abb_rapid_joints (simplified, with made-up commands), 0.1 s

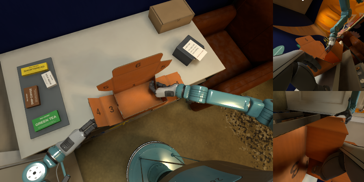R joints 32 42 -56 105 24 -23 -46, 526 -121 780, 82 0 -58, 0 100 0, 0, tips 16 40 123, 21 52 125, 6 51 124. L joints 6 34 3 93 105 -68 -82, 439 238 807, 24 -54 -80, -33 73 -60, 51, tips 15 -15 124, 21 -79 125, 4 -82 126. Torso joints 271. Base. Camera 345 125 1454, 25 -20 -95, -43 -90 8
T_ROB_R: MoveAbsJ [32.2,41.8,-56.0,104.6,23.7,-22.6,-46.0], v10, fine, tool0;
T_ROB_R: g_MoveTo 0.0;
T_ROB_R: Set_thumb [16.1,40.4,123.4];
T_ROB_R: Set_index [20.7,52.4,125.2];
T_ROB_R: Set_middle [6.0,50.6,124.2];
T_ROB_L: MoveAbsJ [6.3,33.5,2.8,93.2,105.2,-68.0,-81.6], v10, fine, tool0;
T_ROB_L: g_MoveTo 50.6;
T_ROB_L: Set_thumb [15.2,-14.8,124.1];
T_ROB_L: Set_index [21.1,-78.6,125.2];
T_ROB_L: Set_middle [4.5,-82.3,125.8];
Set_torso [271.1];
Set_base [0.0,0.0,0.0];

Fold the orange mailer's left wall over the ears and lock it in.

T_ROB_R: MoveAbsJ [32.0,41.7,-56.3,104.3,23.6,-22.2,-46.2], v50, fine, tool0;
T_ROB_R: g_MoveTo 0.1;
T_ROB_R: Set_thumb [20.9,75.7,103.2];
T_ROB_R: Set_index [18.8,25.9,110.0];
T_ROB_R: Set_middle [5.3,39.4,117.0];
T_ROB_L: MoveAbsJ [12.1,36.6,-2.8,97.1,100.6,-69.2,-72.9], v300, fine, tool0;
T_ROB_L: g_MoveTo 50.9;
T_ROB_L: Set_thumb [15.3,-14.6,124.0];
T_ROB_L: Set_index [21.1,-79.0,125.1];
